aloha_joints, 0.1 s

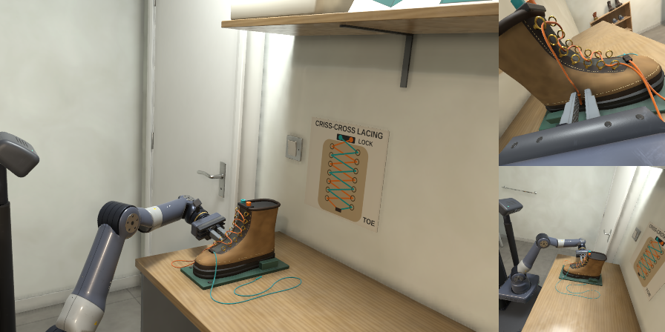R joints -29 38 54 -73 105 107, 577 50 74, 21 -94 -27, -97 -17 -16, 14. Torso joints 172. Base. Camera -205 -1167 642, 56 80 -21, 83 -56 6
[-0.500, 0.671, 0.944, -1.270, 1.831, 1.867, 0.13, 0.172, 0.000, 0.000, 0.000]

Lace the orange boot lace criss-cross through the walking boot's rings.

[-0.486, 0.669, 0.955, -1.266, 1.809, 1.878, 0.00, 0.172, 0.000, 0.000, 0.000]
